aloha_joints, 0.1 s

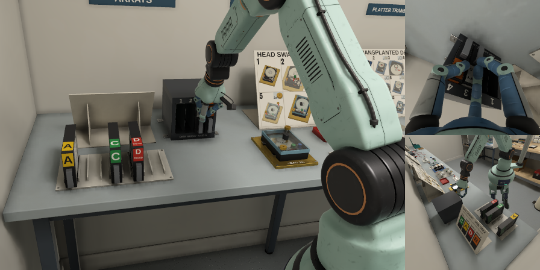R joints 50 34 94 7 21 -88, 392 -496 108, 25 -36 -90, 83 56 0, 15, tips 0 -14 146, 20 6 148, 10 7 137. Torso joints 280. Camera 112 519 560, 24 -86 -45, -95 -30 7
[0.867, 0.601, 1.639, 0.118, 0.372, -1.530, 0.11, 0.000, -0.014, 0.146, 0.020, 0.006, 0.148, 0.010, 0.007, 0.137, 0.280]

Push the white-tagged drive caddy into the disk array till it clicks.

[0.868, 0.648, 1.555, 0.091, 0.420, -1.489, 0.21, 0.000, -0.015, 0.147, 0.013, 0.006, 0.146, -0.038, 0.012, 0.150, 0.280]
